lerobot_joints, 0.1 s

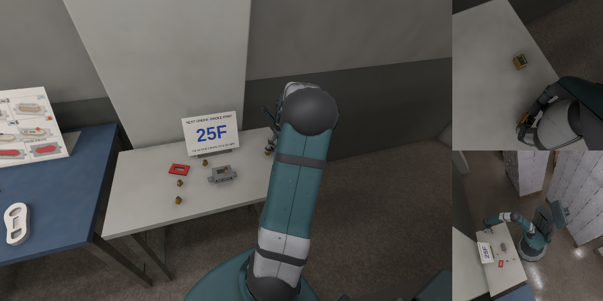R joints 41 26 96 57 48, 457 -296 845, -1 60 -80, 2 -80 -60, 0, tips 17 47 120, 17 73 108, 6 44 75. Torso joints 467. Base. Head -27 44. Camera 13 136 1423, 64 -33 -69, -45 -89 0
{"j1.pos": 40.8, "j2.pos": 26.5, "j3.pos": 95.8, "j4.pos": 57.5, "j5.pos": 47.9, "grip.pos": 0, "thumb_x.pos": 17.0, "thumb_y.pos": 47.5, "thumb_z.pos": 120.5, "index_x.pos": 16.9, "index_y.pos": 72.6, "index_z.pos": 108.0, "middle_x.pos": 6.2, "middle_y.pos": 43.5, "middle_z.pos": 74.5, "t1.pos": 467.4, "forward.pos": 0.0, "left.pos": 0.0, "turn_left.pos": 0.0, "pan.pos": -27.0, "tilt.pos": 44.0}

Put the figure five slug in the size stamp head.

{"j1.pos": 40.8, "j2.pos": 26.6, "j3.pos": 95.8, "j4.pos": 57.6, "j5.pos": 48.0, "grip.pos": 0, "thumb_x.pos": 18.5, "thumb_y.pos": 56.0, "thumb_z.pos": 116.2, "index_x.pos": 17.2, "index_y.pos": 69.6, "index_z.pos": 107.8, "middle_x.pos": 6.1, "middle_y.pos": 43.6, "middle_z.pos": 75.1, "t1.pos": 467.2, "forward.pos": 0.1, "left.pos": 0.0, "turn_left.pos": 0.0, "pan.pos": -27.0, "tilt.pos": 44.0}
